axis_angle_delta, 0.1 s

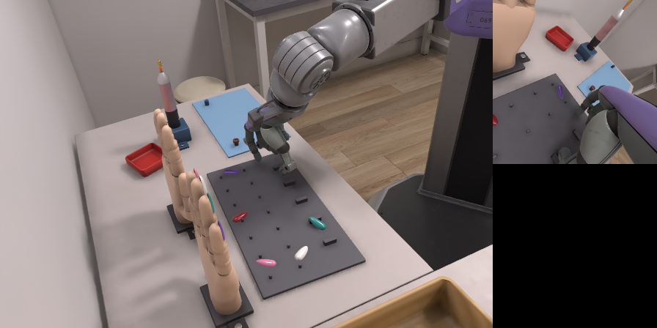R 609 -294 830, 6 15 -99, -36 -92 -17, 35, tips 15 10 114, 15 84 115, 6 37 86, -8 32 78, -18 32 70. Base. Camera 1126 35 1312, -64 -47 -61, -52 85 -11

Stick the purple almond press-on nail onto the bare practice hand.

position: -0.3 -0.3 0.3; rotation: -0.26 -0.11 -0.96 6.4; gripper: 2.2; thumb: 0.1 1.0 -0.9; index: 0.1 -1.0 -1.0; ring: 0.0 0.0 -0.1; little: 0.0 0.0 0.0
base: 0.0 0.0 0.0
